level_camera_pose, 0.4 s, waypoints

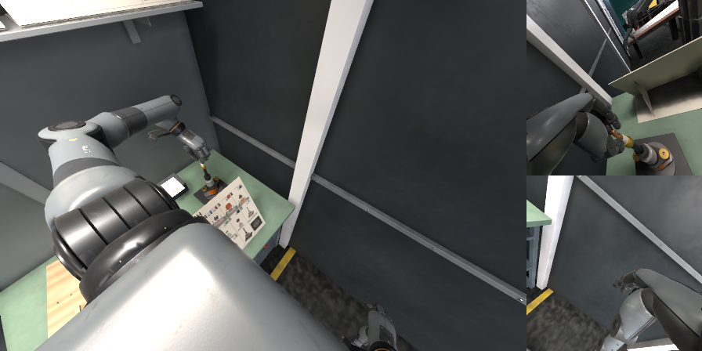R 305 711 -22, -1 100 1, 64 0 76, 96, tips 17 -13 122, 29 106 123, 6 107 125, -18 107 121. L -285 570 546, 3 100 -1, -95 3 30, 17, tips 17 -30 124, 25 -63 125, 6 -63 124, -13 -41 67. Base. Head 40 52. Camera 1654, 0 78 62, 100 0 0
R576678244499600501564500576096t500500500i500500500m500500500r500500500 L429643387503600499405503530017t500500500i500500500m500500500r500500500 B500500500 E500500

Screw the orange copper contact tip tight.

R576678245500600501564500576096 L429643386504600501402504483017i500499500m500500501
